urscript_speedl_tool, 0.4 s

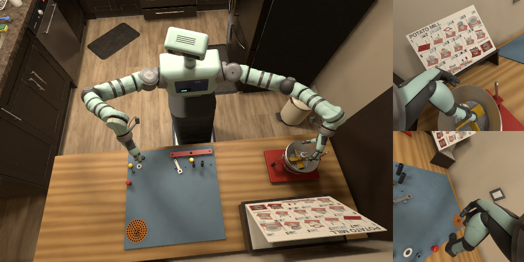R -290 920 311, -14 99 -4, 51 3 -86, 28, tips 13 12 90, 13 67 92, 5 36 62. L 522 960 344, -38 93 -2, -5 0 100, 70, tips 13 3 104, 18 -78 105, 3 -81 105. Base. Camera 1207, -1 90 43, 100 1 0

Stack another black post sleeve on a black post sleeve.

speedl(in_tool([0.000, 0.000, 0.000, 0.00, 0.00, 0.00]), a=5) # right
rq_move(167) # right
set_thumb([0.000, 0.000, 0.000]) # right
set_index([0.000, 0.000, 0.000]) # right
set_middle([0.000, 0.000, 0.000]) # right
speedl(in_tool([0.185, 0.010, 0.137, -0.04, -0.17, 0.14]), a=5) # left
rq_move(130) # left
set_thumb([0.000, -0.029, 0.001]) # left
set_index([0.000, 0.025, 0.000]) # left
set_middle([0.000, 0.035, 0.000]) # left
set_base([0.000, 0.000, 0.000])
